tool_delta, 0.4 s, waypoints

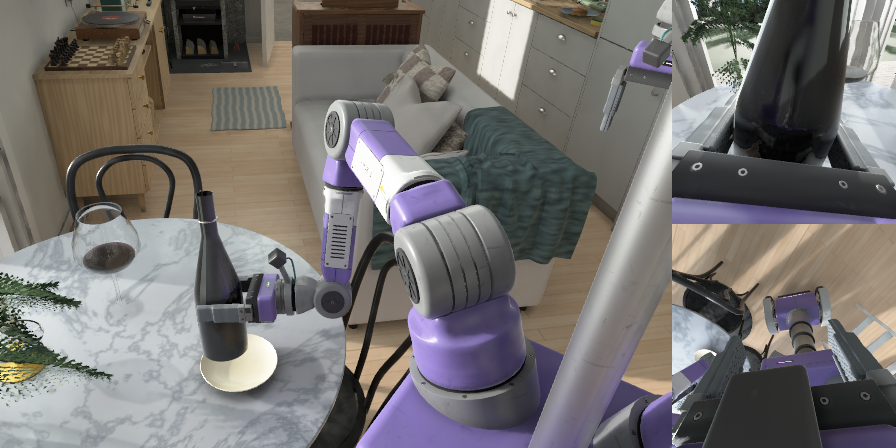R 480 308 758, 0 100 0, 83 0 -56, 94. L -200 660 743, -100 9 0, 1 19 98, 88. Camera 835, 2 55 84, 100 -4 0

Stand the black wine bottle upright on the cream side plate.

R500501501 L484499473482511482490
